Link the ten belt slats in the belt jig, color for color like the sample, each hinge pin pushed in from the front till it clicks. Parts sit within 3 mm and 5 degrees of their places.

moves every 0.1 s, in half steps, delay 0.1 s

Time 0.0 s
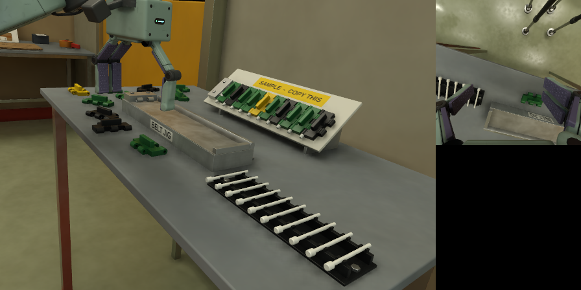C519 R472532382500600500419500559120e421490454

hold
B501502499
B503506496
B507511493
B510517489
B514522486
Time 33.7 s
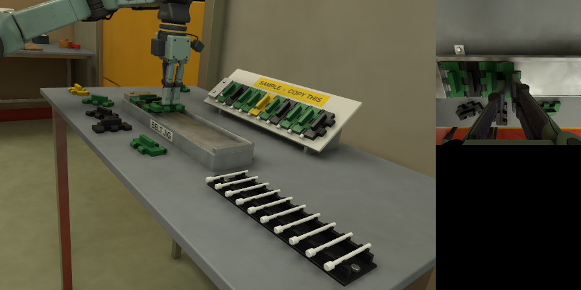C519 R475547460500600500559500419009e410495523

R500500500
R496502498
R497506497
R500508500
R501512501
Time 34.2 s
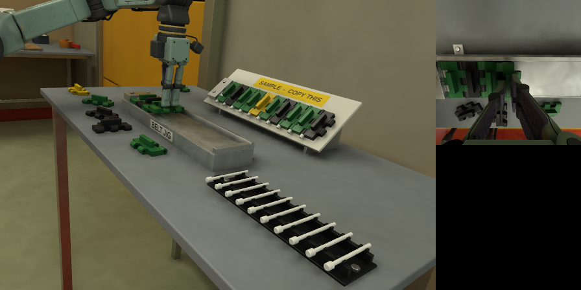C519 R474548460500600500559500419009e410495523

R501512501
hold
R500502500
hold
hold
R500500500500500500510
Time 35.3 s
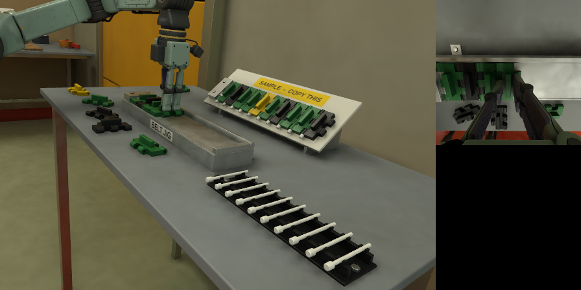C519 R474550460500600500559500419020e410496524

R493468507500504500510
R472466523500516500500
R451474541500526500500
R433486557500536500500
R421496565501544501500e420528558
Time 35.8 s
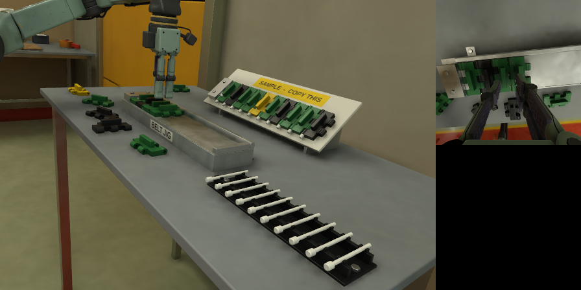C519 R465543469501600500543500410030e399495531

R418502568501546501500e418538555
R417502569500546503500
R417502569500544503500e402522540
R417502569500546503500e385502531
R415500570500546503500e377492519
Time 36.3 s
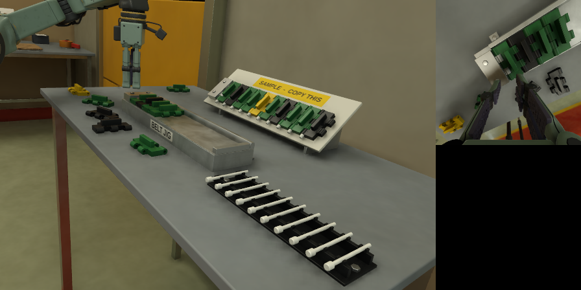C519 R442543488501600500501500400030e373502543

R417500569501546501500e375490507
R418502568501544501500e377500500
R417502569500544503500e377502492
R417502569500546503500e376502482
R417500569500546500500e380510474
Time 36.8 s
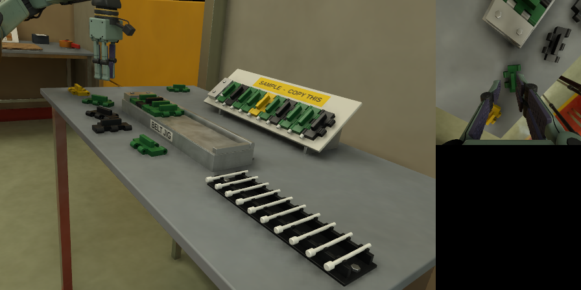C519 R421543505500600500463500407030e345502543

R418500568500546500500e387502461
R417502569500546503500e389492451
R420506566500544503500e401496449
R426514564501540501500e412494444
R444532548501530501500e435496454
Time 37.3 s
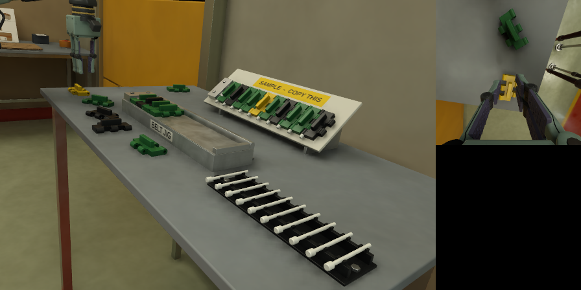C519 R397545525501600499425500433030e308502529

R466548528501520501500e462510475
R485546513
R494532505
R500514500
hold
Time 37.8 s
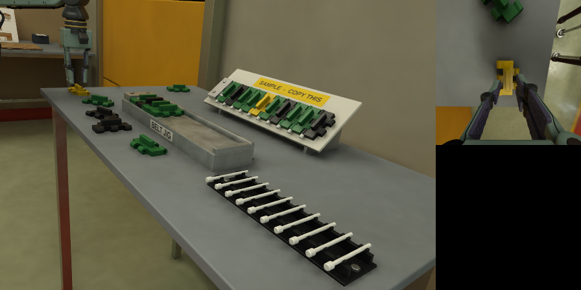C519 R392554529500600500420500440030e303506526

hold
R500500500500502500500
hold
hold
R500510500500500500491
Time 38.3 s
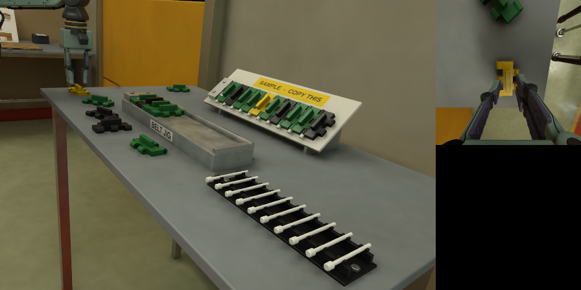C519 R392554529500600500419500441030e303506526

R503518500
R503520500
R500516500500500500482
hold
R500502500
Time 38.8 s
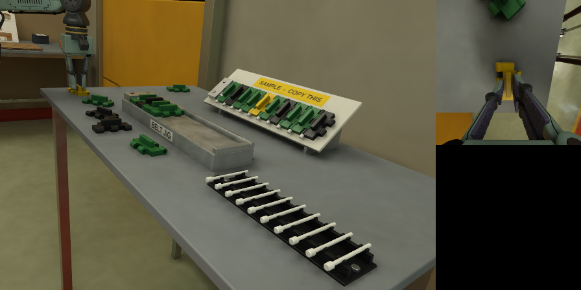C519 R392558529500600500419500441010e303508527

hold
hold
R500500500500500500496
R500498500
R500482500
